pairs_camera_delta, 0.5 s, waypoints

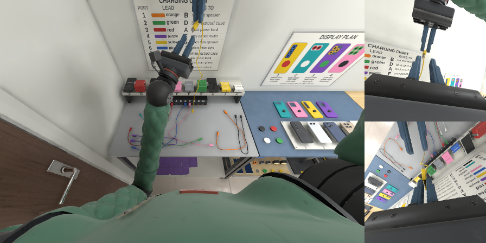R 55 -352 431, 8 46 89, -86 -41 29, 8. L 19 -276 433, 45 -89 6, 86 41 -29, 21. Base. Head -9 54. Camera 1550, 0 -58 -82

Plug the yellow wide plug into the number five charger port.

R: position x=-2 y=-1 z=+1 grip=-8 | L: position x=+4 y=-25 z=+8 rotation rx=+4.1 ry=+2.1 rz=+5.8 | base forward=+0 left=+0 turn_left=+0.0
